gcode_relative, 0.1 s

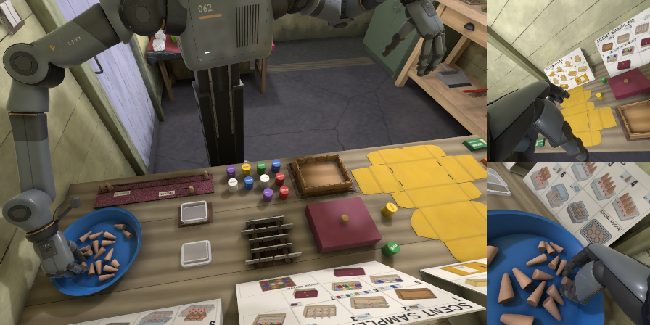R 455 -591 841, -2 0 -100, 99 11 -2, 5, tips 17 30 123, 25 60 125, 6 43 70, -13 40 62. L 371 420 1226, 1 0 -100, -98 -17 -1, 96, tips 17 13 122, 29 -106 123, 6 -107 125, -18 -107 121. Base. Camera 796 -207 1551, -59 21 -78, 35 94 -1

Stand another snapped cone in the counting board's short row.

T1 G91 G1 X-0.3 Y0.3 Z7.8 A0.0 B0.0 C0.0 S0.8
